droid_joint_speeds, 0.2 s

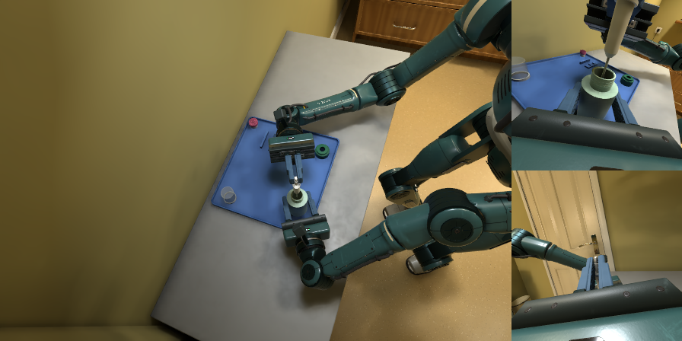R joints 32 10 -9 68 -63 72 -86, 567 -60 192, 18 95 27, 98 -19 1, 8. L joints 76 -19 135 33 -55 -91 52, 568 -53 63, -8 -97 -22, -100 8 0, 53. Torso joints 385. Base. Camera 648 237 886, 0 -44 -90, -96 26 -13

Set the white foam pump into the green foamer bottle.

[-0.07, -0.02, 0.00, -0.10, -0.01, 0.00, -0.20, 1.00, 0.00, 0.00, 0.00, 0.00, 0.00, 0.00, 0.00, 0.60, 0.000, 0.000, 0.000, 0.00]
